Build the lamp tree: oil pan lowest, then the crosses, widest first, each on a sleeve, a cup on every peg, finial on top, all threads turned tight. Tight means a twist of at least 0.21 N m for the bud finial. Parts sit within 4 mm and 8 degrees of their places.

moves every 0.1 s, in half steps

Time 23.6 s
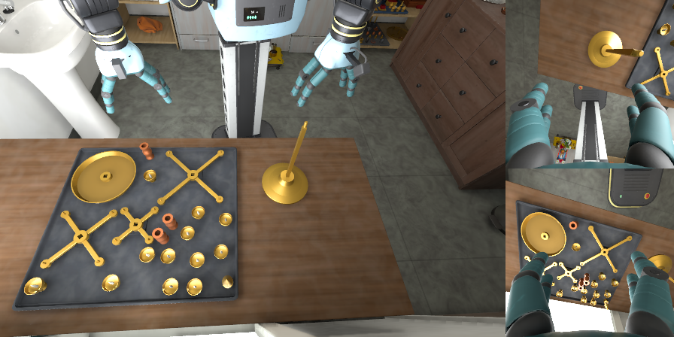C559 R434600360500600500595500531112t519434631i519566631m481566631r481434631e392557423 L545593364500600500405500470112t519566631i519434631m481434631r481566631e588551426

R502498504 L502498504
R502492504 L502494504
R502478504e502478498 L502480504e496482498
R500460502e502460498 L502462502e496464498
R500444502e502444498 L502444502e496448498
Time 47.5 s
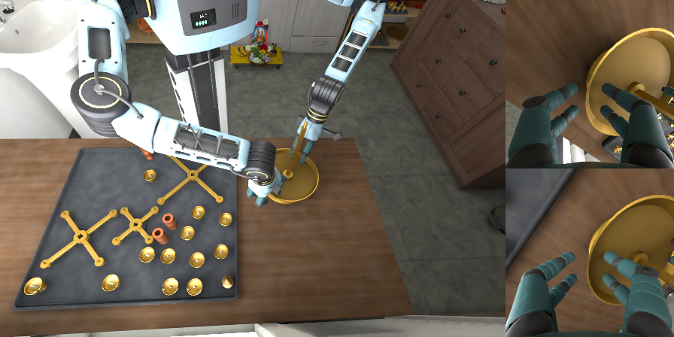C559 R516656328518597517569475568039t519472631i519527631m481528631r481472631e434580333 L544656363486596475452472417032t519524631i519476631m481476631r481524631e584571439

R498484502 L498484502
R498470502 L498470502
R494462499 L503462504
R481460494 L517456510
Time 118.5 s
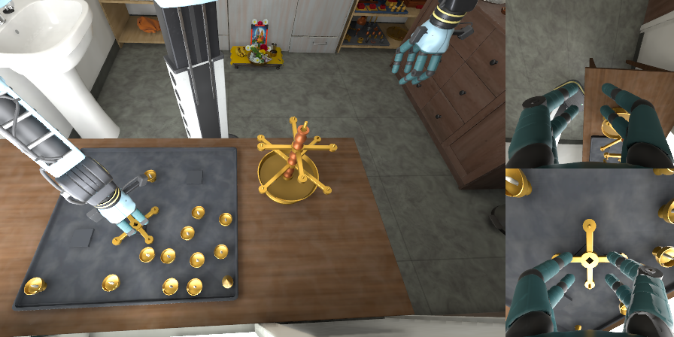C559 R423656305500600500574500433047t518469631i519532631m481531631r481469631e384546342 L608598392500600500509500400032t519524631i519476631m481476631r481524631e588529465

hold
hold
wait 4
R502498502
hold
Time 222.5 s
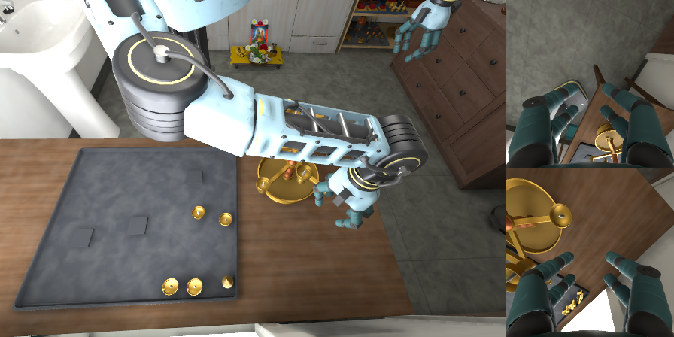C559 R547618299499600500562501421043t519470631i519530631m481529631r481470631e474547306 L620598419500600500541500409032t519524631i519476631m481476631r481524631e576529482

R353522436500542500500
R346536457500542500500
R343552483500542500500
R346564505500542500500
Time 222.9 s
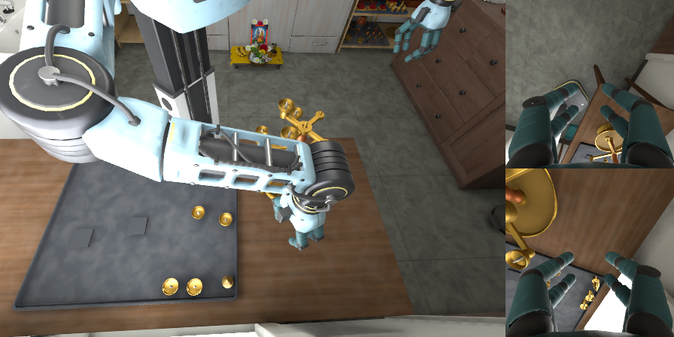C559 R526623292500600500544500410043t519470631i519530631m481529631r481470631e452547297 L619598419500600500541500409032t519524631i519476631m481476631r481524631e576530482

R352576526502544500500
R360584543502544500500
R368590557502542500500e414510508
R379594564502540500500
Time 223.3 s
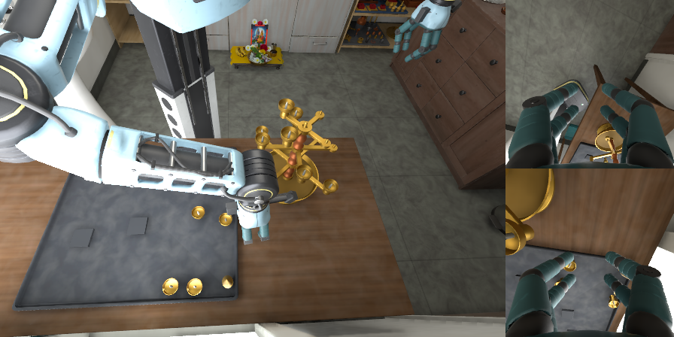C559 R504636297501600500522500402043t519470631i519530631m481529631r481470631e433549297 L619598419500600500541500409032t519524631i519476631m481476631r481524631e576530482

R396592564502532500500
R414586558502524500500
R438574547500514500500
R458560533500508500500
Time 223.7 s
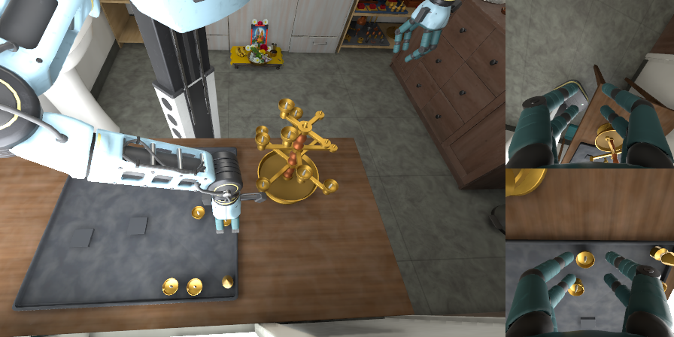C559 R489651306501600500506500400043t519470631i519530631m481529631r481470631e426552299 L619598419500600500541500409032t519524631i519476631m481476631r481524631e576529482

R476538519
hold
R496506503
hold
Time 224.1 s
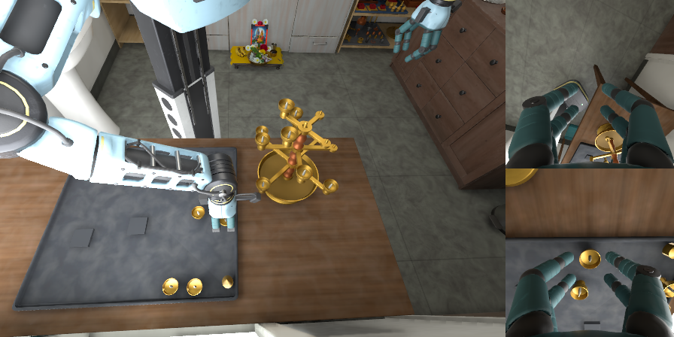C559 R486655309500600500505500400043t519470631i519530631m481529631r481470631e426553299 L619598419500600500541500409032t519524631i519476631m481476631r481524631e576529482

hold
R498500502
hold
hold
R500500502
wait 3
R500514502t500505500i500495500m500495500r500505500
